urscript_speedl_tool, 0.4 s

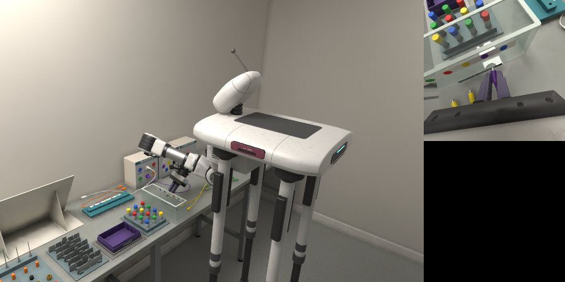R -191 903 1517, -49 77 -42, -64 1 77, 12. Base. Camera 966, 2 35 94, 100 -6 0

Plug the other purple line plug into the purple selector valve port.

speedl(in_tool([-0.035, 0.201, -0.157, -0.83, 0.00, 1.00]), a=5)
rq_move(255)
set_base([0.000, 0.000, 0.000])
